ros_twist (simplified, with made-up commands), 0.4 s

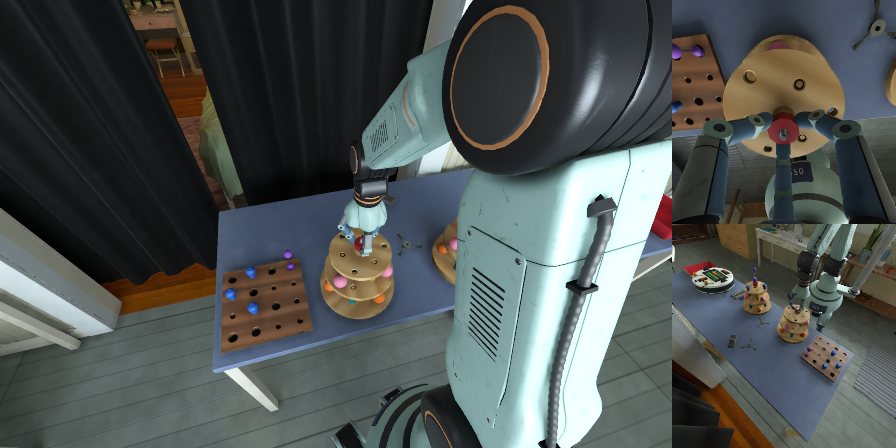R 371 -100 210, 1 1 -100, -80 -60 -1, 29, tips 0 -22 146, 19 12 146, -20 11 146. Base. Camera 40 170 745, 58 -34 -74, -51 -86 0

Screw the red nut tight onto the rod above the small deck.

twist: {linear: {x: 0.000, y: 0.000, z: -0.001}, angular: {x: 0.00, y: 0.00, z: -1.56}}
gripper: {position: 0.014}
thumb: {thumb_x: 0.000, thumb_y: 0.000, thumb_z: 0.000}
index: {index_x: 0.000, index_y: 0.000, index_z: 0.000}
middle: {middle_x: 0.000, middle_y: 0.000, middle_z: 0.000}
cmd_vel: {linear: {x: 0.000, y: 0.000}, angular: {z: 0.000}}
